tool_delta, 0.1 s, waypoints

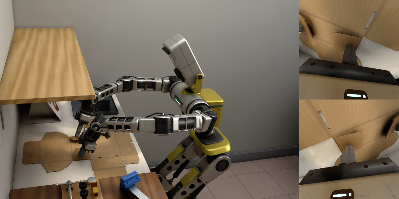R -315 954 1535, -29 89 -35, 27 -27 -92, 0. L -266 954 1366, -43 89 14, 26 27 -93, 0. Base. Camera 1779, 3 43 90, 100 -7 0

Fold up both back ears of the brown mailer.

R485492464510500496500 L486508464489500504501 B500500500
